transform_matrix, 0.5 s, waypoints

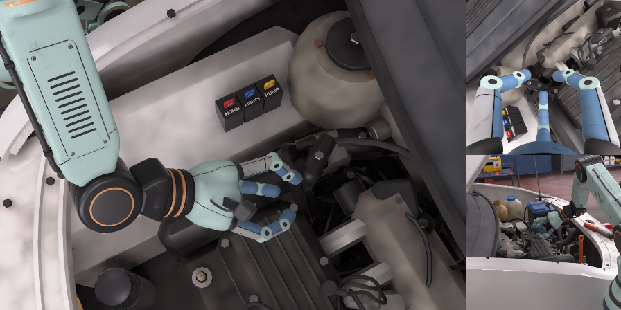R 157 -659 158, 81 -31 -50, -59 -34 -73, 41, tips 0 -32 146, 23 13 146, -23 13 146. Camera 19 -776 854, 14 28 -95, 89 -46 0
matrix: -0.054 -0.585 0.809 0.157 -0.887 -0.344 -0.308 -0.659 0.459 -0.734 -0.500 0.158; gripper: 0.041; thumb: 0.000 -0.032 0.146; index: 0.023 0.013 0.146; middle: -0.023 0.013 0.146

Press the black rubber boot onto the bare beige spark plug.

matrix: -0.292 -0.662 0.690 0.143 -0.930 0.029 -0.366 -0.708 0.223 -0.749 -0.624 0.138; gripper: 0.039; thumb: 0.000 -0.028 0.147; index: 0.024 0.014 0.147; middle: -0.024 0.014 0.147
